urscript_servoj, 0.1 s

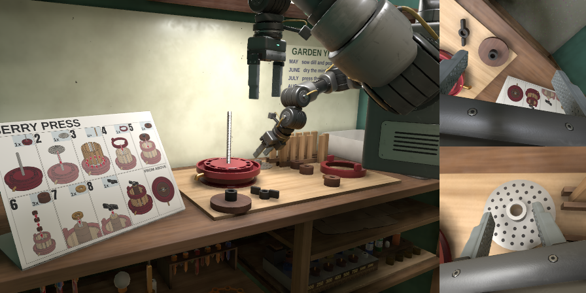R joints 92 47 -111 113 -60 -48 -16, 597 -347 868, 66 -17 -73, -25 -97 0, 50. L joints 133 24 -91 128 -76 41 -161, 363 134 1132, 0 0 -100, 0 100 0, 110. Torso joints 692. Base. Camera 14 876 1169, 53 -83 -20, -84 -54 2
servoj([1.5993, 0.8238, -1.9366, 1.9801, -1.0559, -0.8460, -0.2770]) # right
rq_move(138) # right
servoj([2.3217, 0.4124, -1.5913, 2.2378, -1.3256, 0.7084, -2.8016]) # left
rq_move(0) # left
set_torso([0.692])
set_base([0.000, 0.000, 0.0000])

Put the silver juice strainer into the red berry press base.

servoj([1.5860, 0.8263, -1.9358, 1.9604, -1.0258, -0.8463, -0.3120]) # right
set_base([0.000, 0.000, -0.0003])
